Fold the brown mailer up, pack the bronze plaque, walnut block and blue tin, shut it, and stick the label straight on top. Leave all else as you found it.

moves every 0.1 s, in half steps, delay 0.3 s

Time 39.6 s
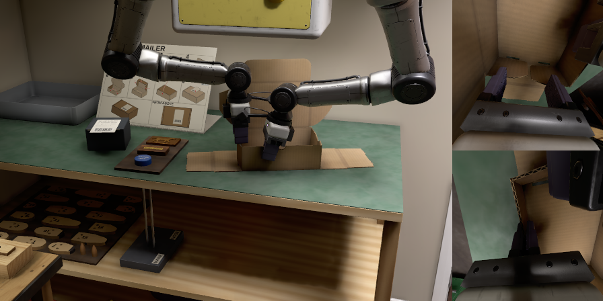C523 R525650584476597500495499600003e610584556 L506641603503600500505500400071e424580602

hold
R502508494
R501500496 L499518489499502502500
R505498504498510499500 L508518502499510502500
R510498515498520499500 L517518520499520502500
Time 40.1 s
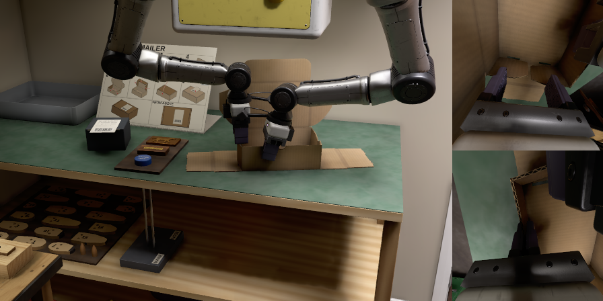C523 R525650584476597499495500600003e610584556 L506641603503600501505501400071e424580601

R512498531500534500500 L530518542498532499500
R512498539502542501500 L535518554498540499500
R501498532502540501500 L525518545498538499500
R496498520500530500500 L513518529498528501500
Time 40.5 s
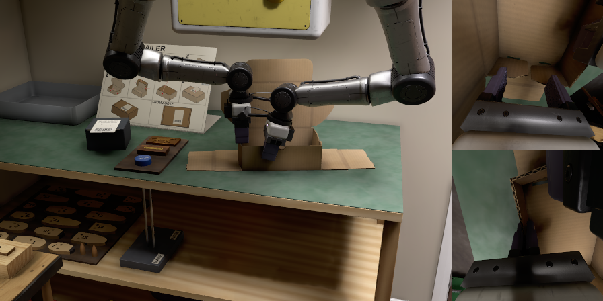C523 R526650585476597500503501600003e610585554 L509641605502600501497501400071e428579605

R494498507500512500500 L499522504498510501500
R499498498502498501521 L493524488498496501500
R500498494 L492526483
L492526485498496501500
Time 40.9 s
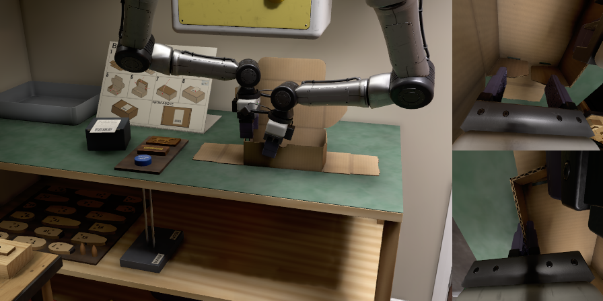C523 R526650590476597505524501597003e609587553 L513641613503600500475501403071e432577609

hold
hold
hold
R502494494498500499500
